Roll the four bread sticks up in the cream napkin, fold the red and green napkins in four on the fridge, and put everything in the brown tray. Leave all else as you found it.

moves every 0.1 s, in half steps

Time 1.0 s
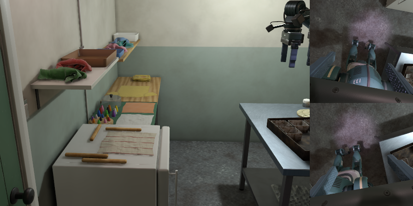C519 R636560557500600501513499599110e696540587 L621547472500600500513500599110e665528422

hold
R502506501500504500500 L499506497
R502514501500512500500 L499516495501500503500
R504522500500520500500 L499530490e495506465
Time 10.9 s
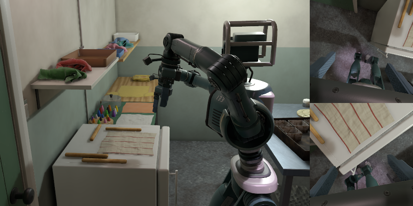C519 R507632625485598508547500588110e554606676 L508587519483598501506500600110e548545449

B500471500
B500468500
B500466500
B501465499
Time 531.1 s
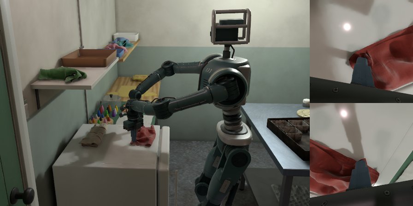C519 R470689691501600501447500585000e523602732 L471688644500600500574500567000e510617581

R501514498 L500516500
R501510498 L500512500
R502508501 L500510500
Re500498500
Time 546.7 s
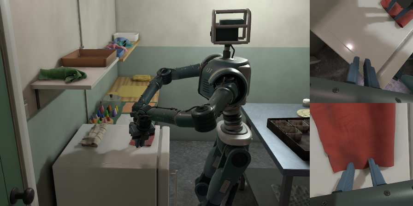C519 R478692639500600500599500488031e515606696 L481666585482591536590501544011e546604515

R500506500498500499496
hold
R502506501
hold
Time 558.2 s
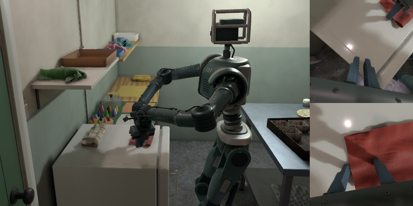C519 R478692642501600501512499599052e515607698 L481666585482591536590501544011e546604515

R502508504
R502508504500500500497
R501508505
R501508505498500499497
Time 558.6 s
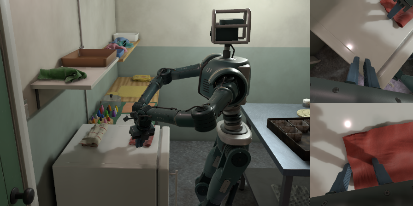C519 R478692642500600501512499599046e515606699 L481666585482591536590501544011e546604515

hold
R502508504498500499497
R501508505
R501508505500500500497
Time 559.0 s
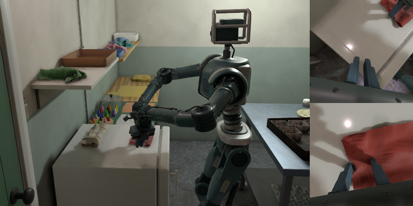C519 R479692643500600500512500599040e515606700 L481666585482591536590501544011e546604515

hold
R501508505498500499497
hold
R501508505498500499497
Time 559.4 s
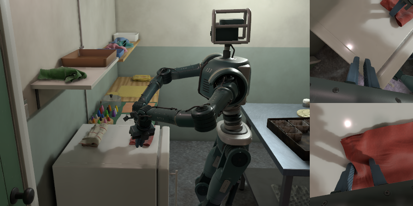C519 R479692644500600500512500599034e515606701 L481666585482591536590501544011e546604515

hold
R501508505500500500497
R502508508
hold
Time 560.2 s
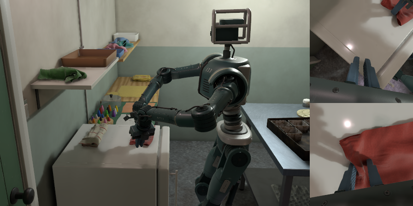C519 R479692645500600501512499599022e515606702 L481666585482591536590501544011e546604515

hold
R501508503498500499497
R502508504
R502508504500500500497
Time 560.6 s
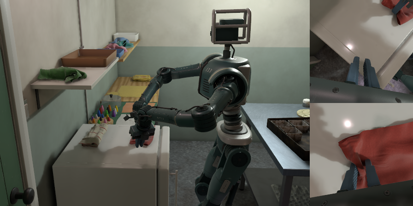C519 R479692646500600500512500599016e515606703 L481666585482591536590501544011e546604515

R501508505
R501508503501500498496
R501508505
R501508505498500499497
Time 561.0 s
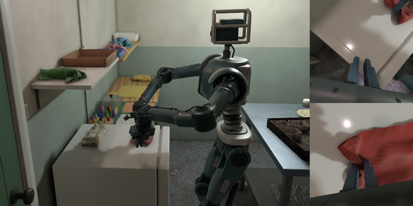C519 R479692646500600501512499599010e515606703 L481666585482591536590501544011e546604515

hold
R501508505500500500497
hold
R501508505
hold
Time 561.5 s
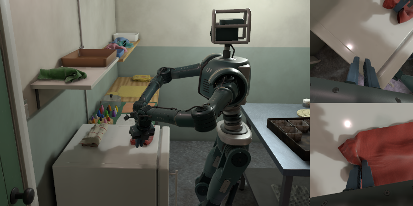C519 R479692646500600500512500599005e515606704 L481666585482591536590501544011e546604515

R500508507
R502508508
hold
hold
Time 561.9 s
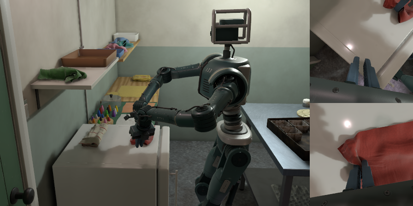C519 R479692647500600500512500599005e515606704 L481666585482591536590501544011e546604515

hold
hold
R501500505498500499500
R501492505494500499500e499488513
R501480503490500501495e500484523
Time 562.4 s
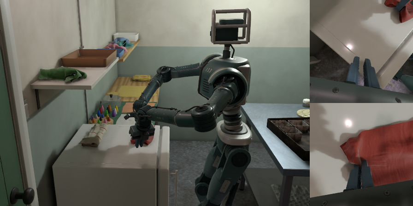C519 R479691648500600497512503599003e515605706 L481666585482591536590500544011e546604515

R500470504487500502500e504484537
R500470507485500503500
R499472509483500502500
R500472512483500502500
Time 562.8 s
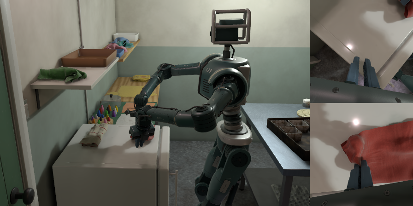C519 R479684649499599485512515598002e516602714 L481666585482591536590500544011e546604515

R501474514483500502500
R502480513486500501500
R502486508490500501500
R502494504
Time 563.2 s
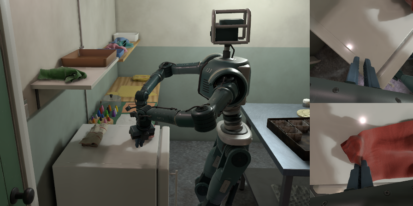C519 R480680651497597477512524596002e519601723 L481666585482591536590500544011e546604515

R499498502
hold
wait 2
R501492505493500500500
R502482513486500501500
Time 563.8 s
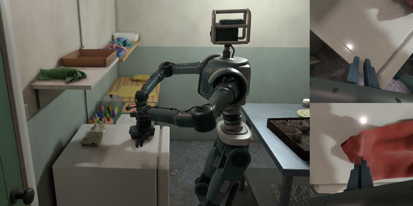C519 R480680652497597475512525596002e519601725 L481666585482591536590500544011e546604515

R503474523480500502500
R504472528477500503500
R502474532476500502500
R502478532476500502500
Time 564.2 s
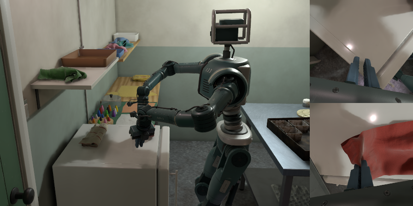C519 R480674657495591460511541591002e525602737 L481666585482591536590500544011e546604515

R503482534476500502500e537510552
R505486535476500502500e541508552
R506488538477500503500e543516549
R506490538477500503500e544518544
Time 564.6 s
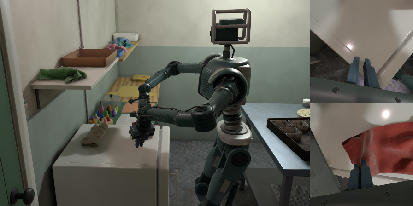C519 R481671665494583444510556582002e534605748 L481666585482591536590500544011e546604515

R502492532482500503500e535516532
R501496522487500502500
R501500510
R500500504
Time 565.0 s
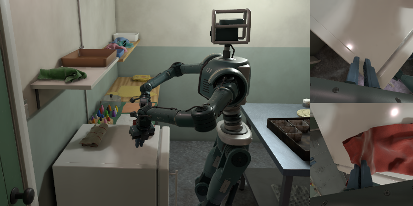C519 R482670670492577436509564576002e540608753 L481666585482591536590500544011e546604515

hold
hold
hold
R501500505493500500500
R503500515488500500500
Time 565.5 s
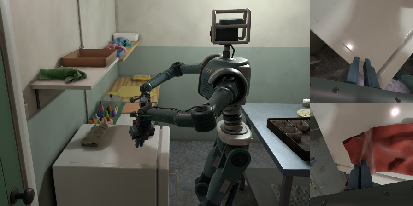C519 R482669671492576435509565575002e540608753 L481666585482591536590500544011e546604515

R504502525483500502500
R503504530477500503500
R502506532475500504500
R502508532476500502500
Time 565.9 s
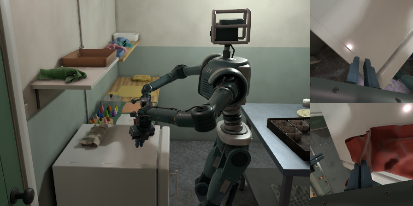C519 R483670677491565424508576564002e547614757 L481666585482591536590500544011e546604515

R503510530477500503500
R502512529477500503500
R502514529478500501500
R502516529478500501500
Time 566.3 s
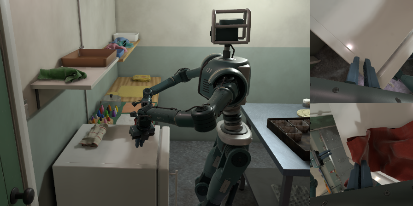C519 R483673683490551415506586551002e553620759 L481666585482591536590500544011e546604515

R502518529477500503500
R501518526479500504500
R502520524479500504500
R501520522478500501500e511544481
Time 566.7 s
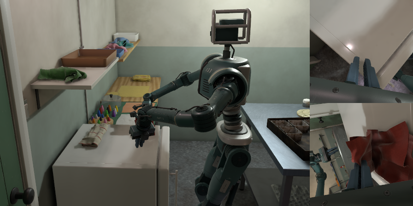C519 R484676689489537408504593537002e556627757 L481666585482591536590500544011e546604515

R502518517483500502500e511542481
R500514512488502500500e506528485
R501506505e502516492
R500502500497500501500e499504497
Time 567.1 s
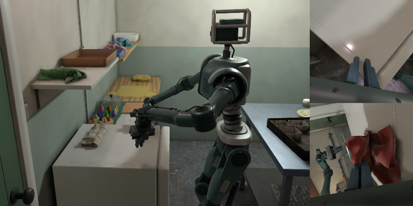C519 R484679692489528405504596528002e558633754 L481666585482591536590501544011e546604515

Re498500499
hold
hold
R500504504496500500500
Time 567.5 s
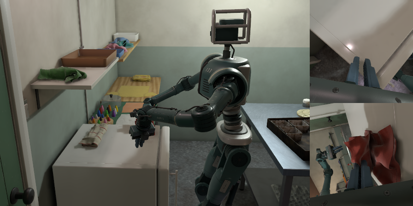C519 R484679692489527404503596527002e557633754 L481666585482591536590500544011e546604515

R500510507490500501500
R499512509487500502500e501526482
R500510507490500501500e501526482
hold
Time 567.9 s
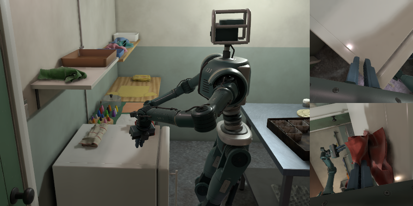C519 R484681694489520403503598520002e557638751 L481666585482591536590500544011e546604515

R502502501497500501500
hold
hold
hold
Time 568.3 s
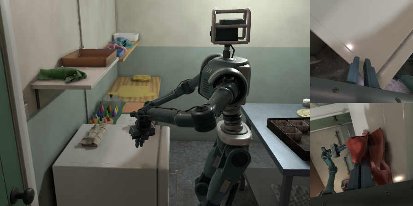C519 R484682694488519402502598519002e557638750 L481666585482591536590500544011e546604515

R500496500500500500510
R499492502500500500517e503502499
R499490502e505504499
R499488502501500498514e506504501
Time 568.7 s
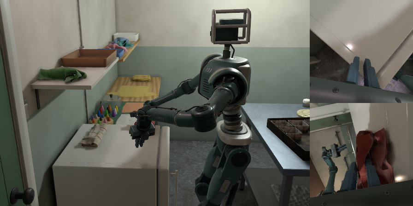C519 R484680694488519402502598519019e558638750 L481666585482591536590500544011e546604515

R501488503e507502504
R501486503500500500509e507502504
R501488503
R501492503
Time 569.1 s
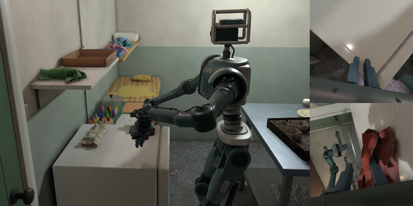C519 R484678694489520403503598519037e559639751 L481666585482591536590500544011e546604515

hold
hold
hold
R500502507
R501504514
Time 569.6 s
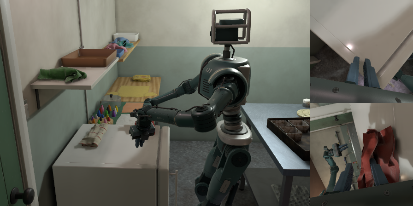C519 R484677695489519403503598519037e560639751 L481666585482591536590500544011e546604515

R502506524
R505506531
R506504538503500499500
R506500545507500500497
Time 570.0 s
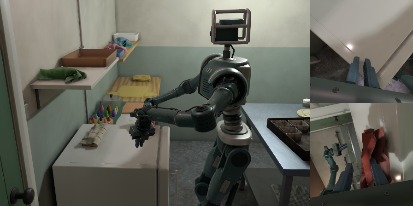C519 R485679701489520403503598520037e560638752 L481666585482591536590500544011e546604515

R506496550510500499500
R508496546513500498494
R504494533517500498500
R502490517523500497497
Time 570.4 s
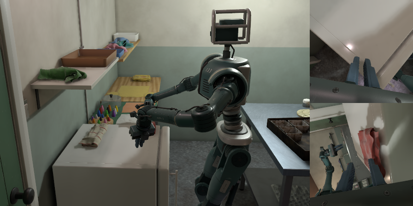C519 R486677711489529405504596529031e562634756 L481666585482591536590500544011e546604515

R502482508530500497500
R503474506532500498500
R503468506533500496500e511450529
R504468505533500496495e505448526
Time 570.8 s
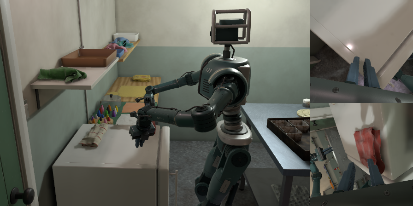C519 R487672712490550414506586550028e564625762 L481666585482591536590500544011e546604515

R504468505534498497500
R504474505534498497500
R504480505533500496500
R503486502533500496497
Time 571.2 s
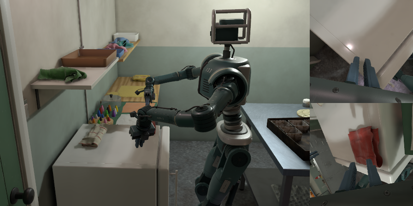C519 R488667713492571430508571570023e565616766 L481666585482591536590500544011e546604515

R501490494534500494500
R501490487535500495500
R500492479534498497500
R499494474533498496497
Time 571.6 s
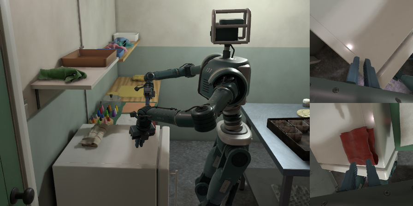C519 R488665711495586450510551586020e561613765 L481666585482591536590500544011e546604515

R499494469533500496500
R499496467532500498500
R497498473526500499500
R498500480518500497500
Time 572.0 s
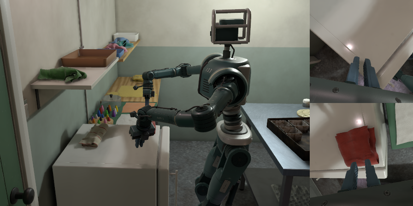C519 R488664705497595470511530595017e552612761 L481666585482591536590500544011e546604515

R501500491508500498500
R501500498503500499500
hold
hold
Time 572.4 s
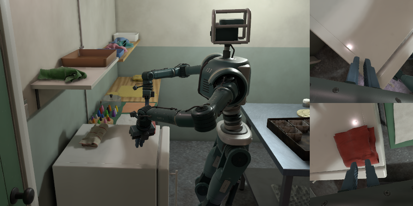C519 R488664704498597475511525596017e550612760 L481666585482591536590501544011e546604515

R499502502502492501503
R499504506503482502508
R500504512506474501500
R501506514508468502505
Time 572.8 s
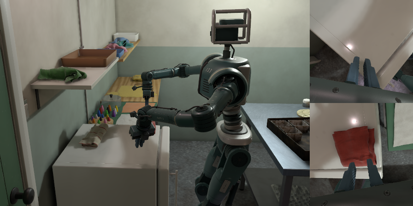C519 R488664705500597477500523597025e549612759 L481666585482591536590500544011e546604515

R499508513508464502500
R498508515508464502506
R500510516508464502500
R501510514509464501505
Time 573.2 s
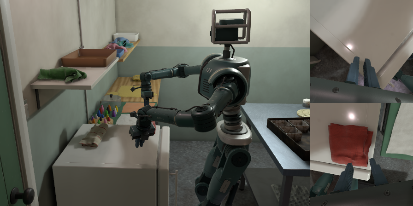C519 R488666708504598483474518595036e548612758 L481666585482591536590500544011e546604515

R499512513511464502500
R500512512510464503506
R502512513508464502500
R500512512505462503506e497492501
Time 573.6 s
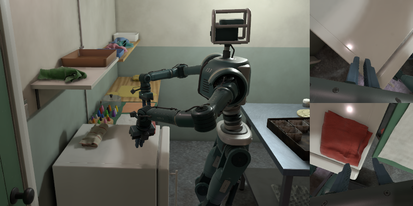C519 R488669711506599491449511585047e546612757 L481666585482591536590500544011e546604515

R500514512504464505500
R499514513504464505505
R502516513504464505500
R500516512504464505506
